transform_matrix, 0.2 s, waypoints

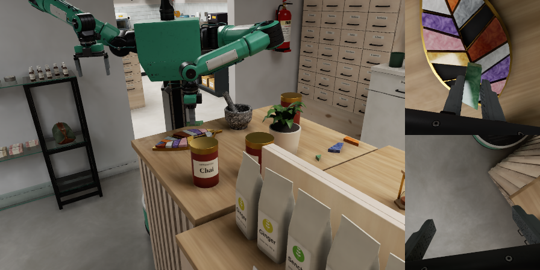R 393 -311 289, 0 0 -100, 0 100 0, 110. L 520 108 92, -1 1 -100, -100 7 1, 23. Base. Camera 1763 156 581, -91 -1 -41, 2 100 -5
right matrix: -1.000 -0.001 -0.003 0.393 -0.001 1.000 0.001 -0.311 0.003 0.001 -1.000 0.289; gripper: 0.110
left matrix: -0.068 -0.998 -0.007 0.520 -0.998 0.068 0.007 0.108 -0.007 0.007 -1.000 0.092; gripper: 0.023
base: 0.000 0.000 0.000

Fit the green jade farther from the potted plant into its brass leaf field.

right matrix: -1.000 -0.001 -0.002 0.393 -0.001 1.000 0.001 -0.312 0.002 0.001 -1.000 0.289
left matrix: -0.460 -0.888 -0.008 0.519 -0.888 0.460 0.002 0.055 0.002 0.008 -1.000 0.076; gripper: 0.000
